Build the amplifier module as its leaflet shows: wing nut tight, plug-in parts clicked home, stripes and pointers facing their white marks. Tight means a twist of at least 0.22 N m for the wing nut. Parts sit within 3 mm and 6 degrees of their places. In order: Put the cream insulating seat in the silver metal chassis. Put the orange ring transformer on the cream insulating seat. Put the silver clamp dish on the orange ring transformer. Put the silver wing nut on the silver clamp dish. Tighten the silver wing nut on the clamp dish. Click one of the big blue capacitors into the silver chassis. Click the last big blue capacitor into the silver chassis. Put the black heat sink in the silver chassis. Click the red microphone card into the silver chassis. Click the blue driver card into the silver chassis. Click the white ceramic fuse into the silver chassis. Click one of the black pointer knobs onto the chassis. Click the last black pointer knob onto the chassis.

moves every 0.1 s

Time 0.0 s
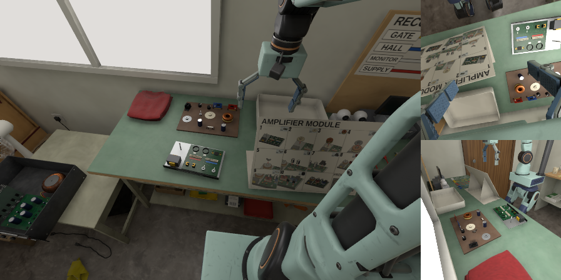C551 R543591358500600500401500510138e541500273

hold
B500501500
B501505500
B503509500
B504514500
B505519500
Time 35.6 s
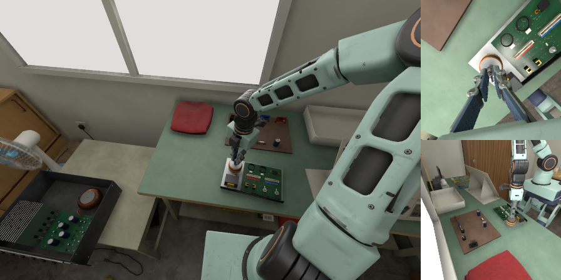C551 R528653353501600500572499430012e572522308

R500506500
R500506500500499500500
R500505500
hold
R500500500
hold
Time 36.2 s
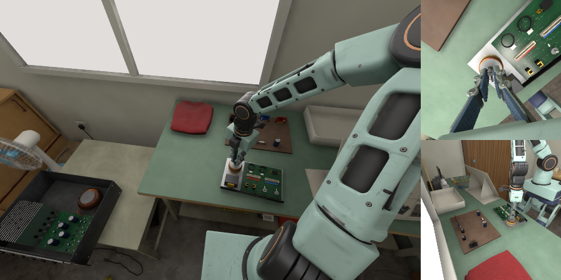C551 R528655353501600500572499431012e572523309

hold
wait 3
R500500500500522500500
R500500499500545500500
R500501499500554500500
R500501499500553500500
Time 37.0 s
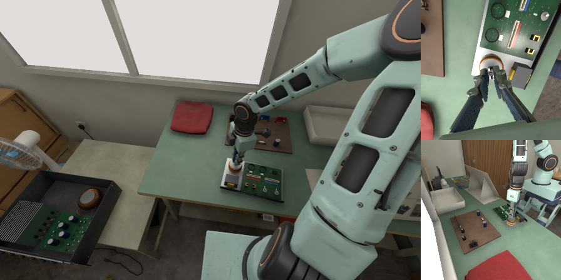C550 R528655353500600500518500402012e566519308

R500501499499553499500
R500501499499553499500e481493499
R500501499499554500500
R500501499500553500500
R500501499500554500500
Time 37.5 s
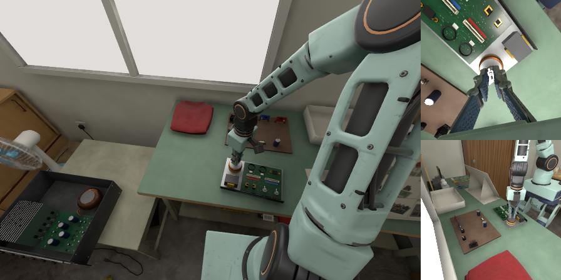C551 R528655353500600501426501432012e555515307

R500501499499549500512
R500500499499531500500
R500500500
hold
R500499501
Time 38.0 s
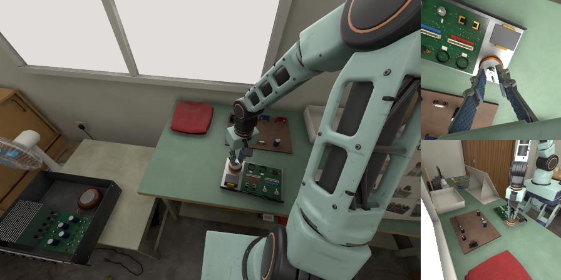C551 R528655352500600500407500464025e550513306

R499494500
R499490500
R499488499
R497489499499500500476
R492494497
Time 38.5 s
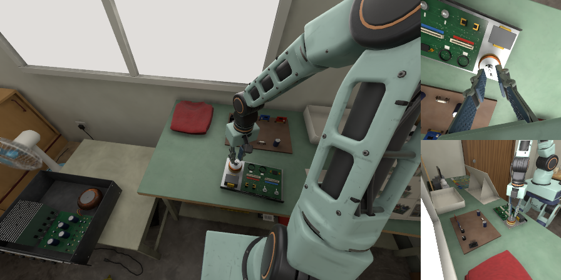C550 R527649352500600500407500464021e549511303

R488499496
R487501495
R489502496
R494504498
R498506500
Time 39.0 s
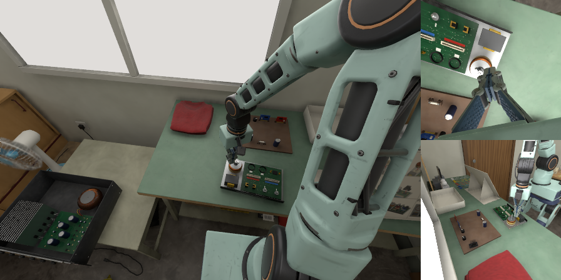C551 R522651350500600499407500464000e547511303

R501507500
R502506500
R501503500
hold
hold
hold
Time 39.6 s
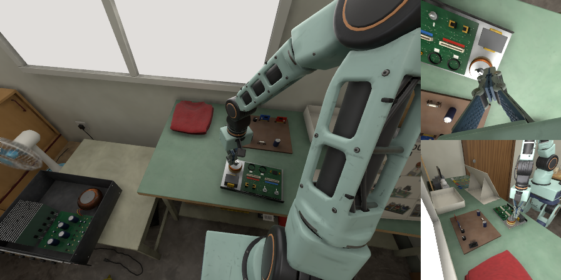C551 R522653350500600499407500464000e547512305

R499501506
R498502511501500499500
R502502515
R508501517
R515500515
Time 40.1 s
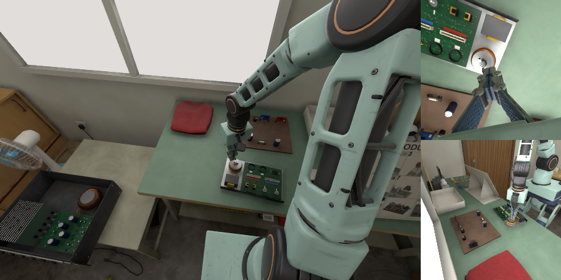C550 R524653357501600500407501464000e547514308

R520500510
R523500503e515500497
R521500495
R516500485
R510500479
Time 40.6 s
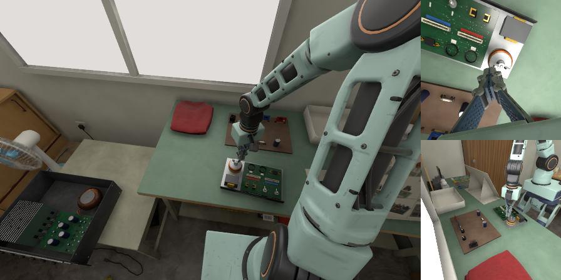C551 R534653355501600501407501464000e553514306

R502500477
R493500481
R484500485
R479500490
R476501497
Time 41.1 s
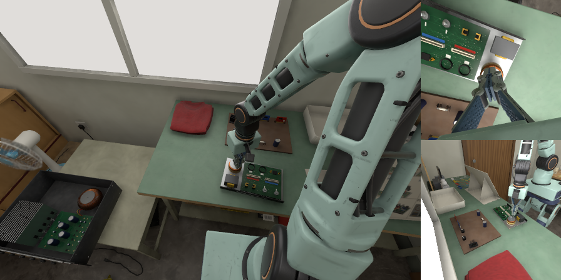C550 R527653347501600500407501464000e549511303

R479501506
R484500515
R490500520
R498500522
R508500520
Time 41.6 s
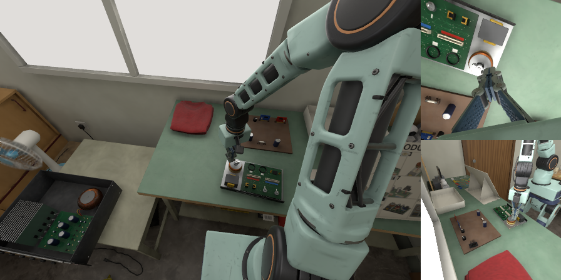C551 R522653355501600500407501464000e547514308

R516500516
R521500510
R523500503
R521500494
R515500485
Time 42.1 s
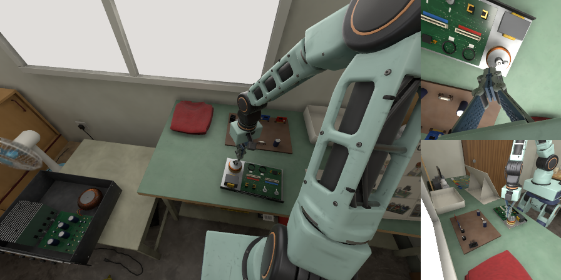C551 R532653357501600500407501464000e552515308

R510500480
R502500478
R493500480
R484500484
R479500490
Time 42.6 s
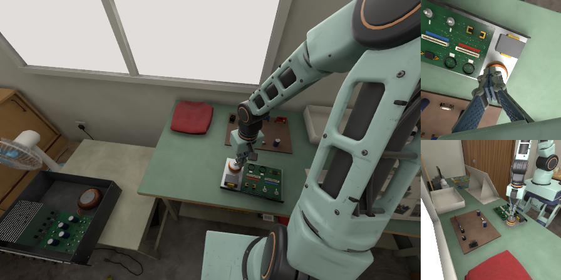C551 R530654347501600501407501464000e550511302

R476501497
R478501506
R484500515
R490500521
R498500523e507509512
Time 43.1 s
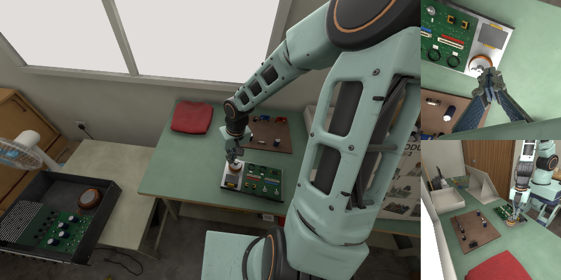C551 R522654353501600500407501464000e546513307

R507500519
R516500515
R521500511
R524500503
R522500494
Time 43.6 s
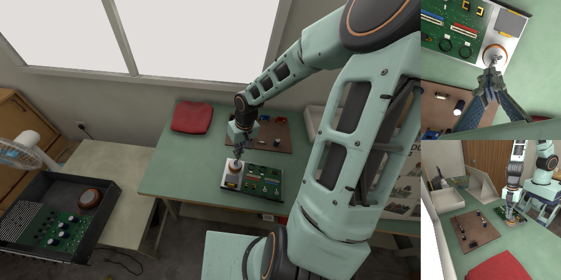C551 R531654358501600500407501464000e552515309

R516500485
R510500480
R502500477
R493500480
R484501484
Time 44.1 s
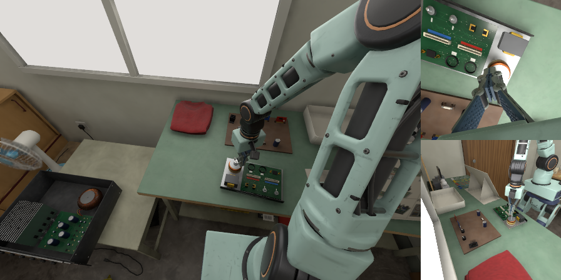C551 R532654349501600501407501464000e551512303

R479501490
R476500497
R479500504
R488500505
hold
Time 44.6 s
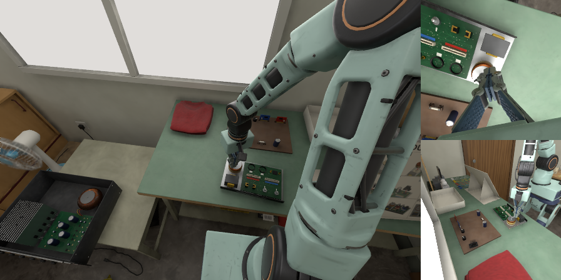C551 R523654348502600500407501464000e546512305

hold
R499500501
R499500503
R496500511
R493500519
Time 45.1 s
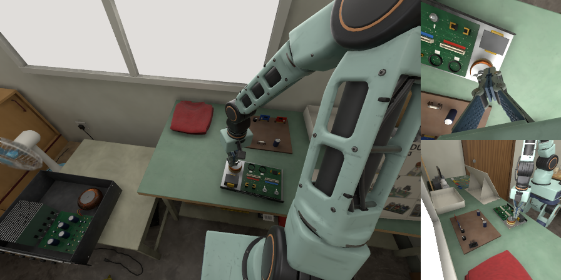C550 R522654351501600500407501464000e546512306

R498500523
R507500520
R516500515
R521500511
R524500503
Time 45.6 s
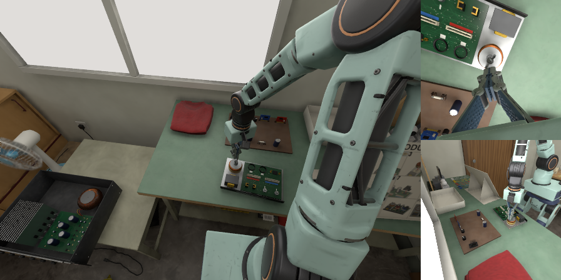C551 R528654359501600500407501464000e550516309

R521500495
R514500490
R507499489
R503496492
R500492496
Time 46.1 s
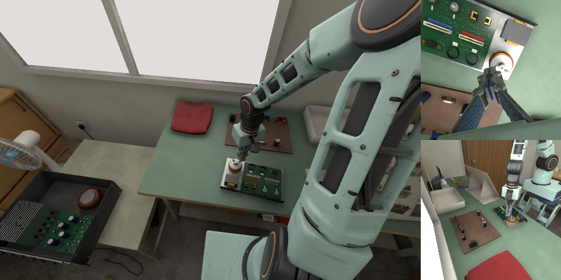C551 R534653355501600500407501464000e552514306

R497490499
R494492498500500500540
R490496496500500500540
R488498495500500500540
R490502497500500500533
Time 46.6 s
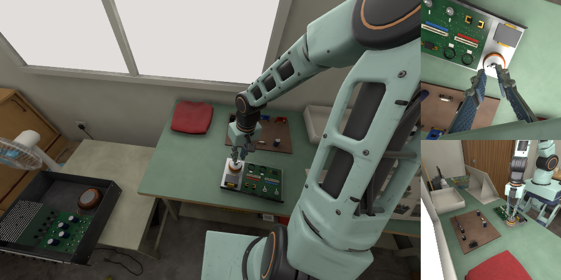C551 R529650353501600501407501464031e550511303

R493505498
R496509499
R499510499e504506509
R500510500e505506509
R501509500e501505507
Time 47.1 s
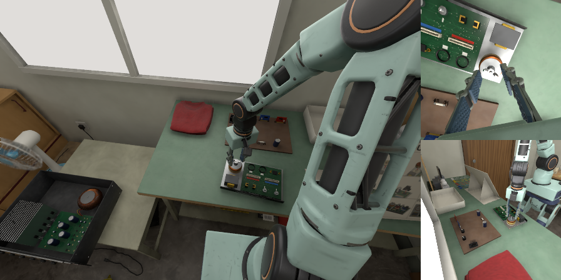C551 R528655353501600500407501464044e550514307

R500506500
R500502500
hold
R500500500500500500460
R500500500499500500460
R500500500499500500460
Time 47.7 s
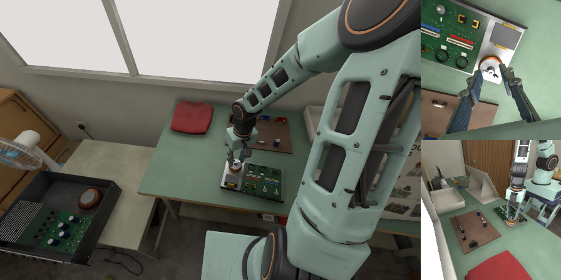C551 R528656353501600500407501464034e550514308

R500500500500500500467
hold
hold
hold
hold
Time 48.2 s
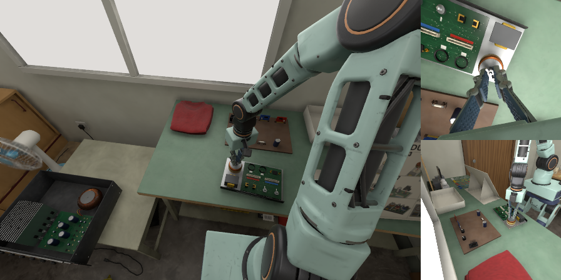C551 R528656353501600500407501464013e550515308

R500499500500518500500
R500500500500537500500
R500500500500543500500
R500500499500542500500
R500500499500544500500
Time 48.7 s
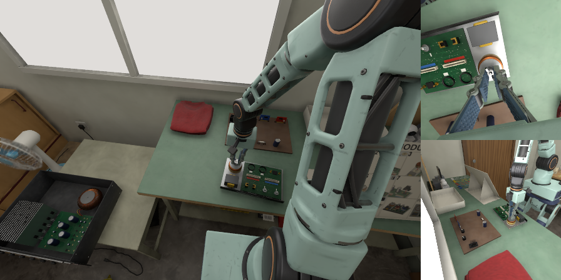C551 R528656353501600500405501530013e544513307

R500500499500544500500
R500500500500542500500
R500499500500544500500
R500499500500543500500
R499499500500542499500e489499498
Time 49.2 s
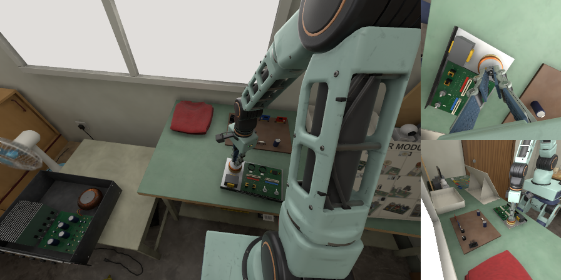C551 R528656353500600500456500590013e537512306

R499499500500533499500
R499499500500524500500
R500499500501519501500
R500499501501518500500
R500499501500518500500
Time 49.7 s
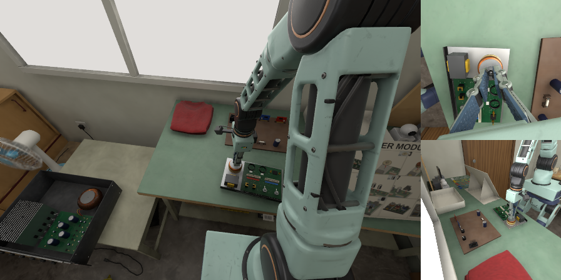C551 R528656353501600500497500600013e534512306

R500499501500518500500
R500500501501514500500
R500500501501510500500
R500500501501508500500
R500500501501507500500
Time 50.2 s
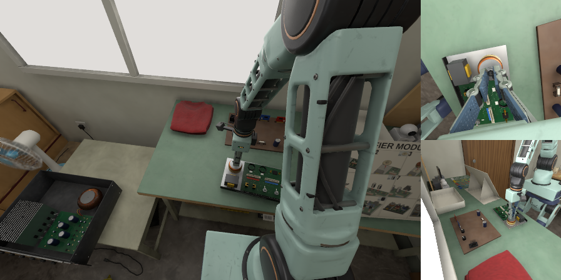C551 R528656353500600500518500598013e532512306

R500500501500507500500
R500500501500507500500
R500500501501507500500
R500500501501507500500
R500500500500498500500
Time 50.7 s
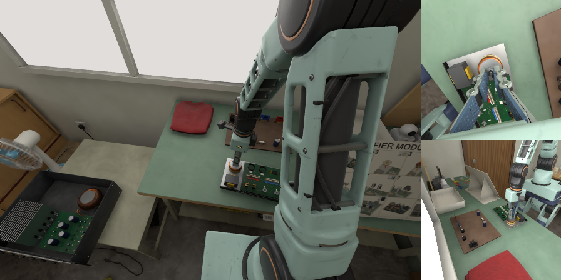C550 R528656353500600499528501596013e531512306

hold
hold
hold
hold
R500500500500500500517
hold
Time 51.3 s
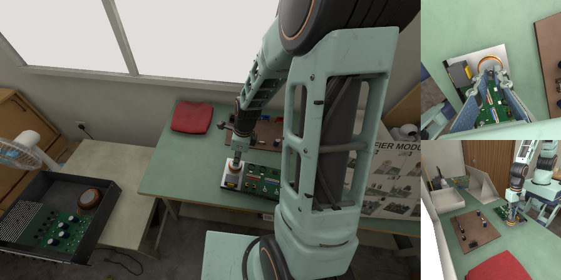C551 R528656353500600499524501597020e531512306

hold
hold
R500498500
R500492500
R502486501500499500500
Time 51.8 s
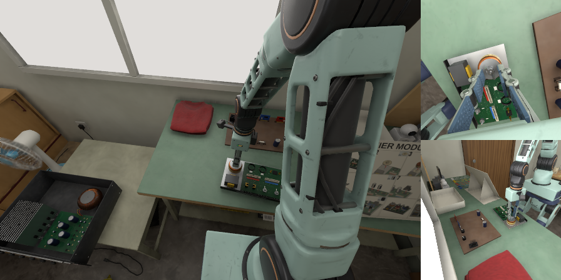C551 R528653353500600499524501597030e531512305

R505480502500497500500
R513479508500492500509
R527483516500483500500
R539490524500473500500
R547495529499463500500
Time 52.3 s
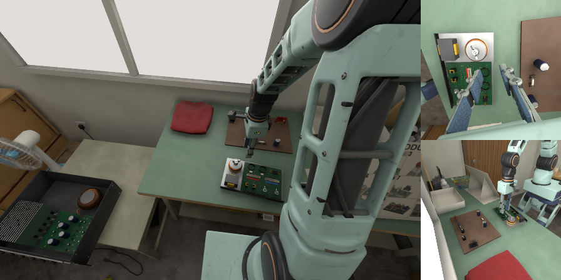C551 R541645361500600499492501600039e537509301

R552499532500456500500
R553504532500454500500
R551506531501454500500
R549508530501453500500
R542509525501456500500
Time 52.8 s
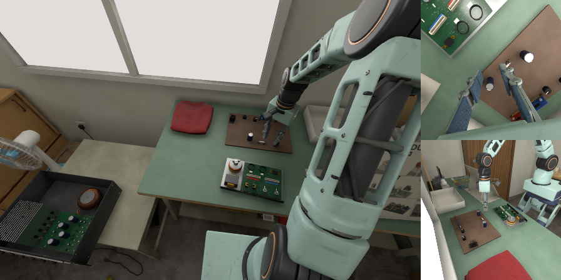C551 R569647377500600499420501560039e556519312

R534510521501460500500
R526509516501467500500
R517507510501478500500
R510504506501488499500
hold
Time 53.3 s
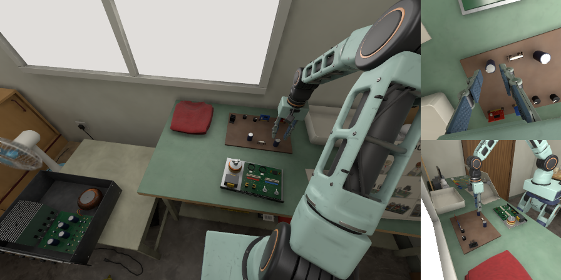C551 R579651383500600500402500519039e567527316

R500500501
R500500500500500500500
R500500500
hold
R500502500
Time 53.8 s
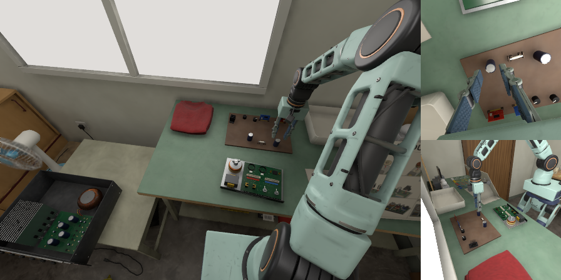C551 R579651384500600500402500519039e567527316

R500506500
R500510500
R500513500
R500515499
R500515499
